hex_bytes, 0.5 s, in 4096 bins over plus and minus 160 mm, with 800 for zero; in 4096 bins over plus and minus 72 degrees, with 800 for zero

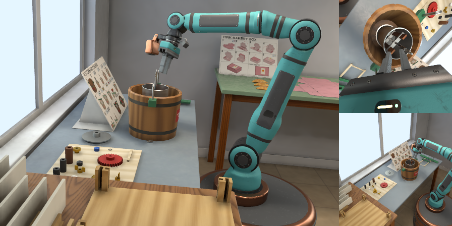R 1 356 1689, -22 93 -29, -51 -36 -78, 22. Base. Camera 645, 2 31 95, 100 -8 0

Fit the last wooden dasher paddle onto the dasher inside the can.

7717F088794477BC03CBC800800800
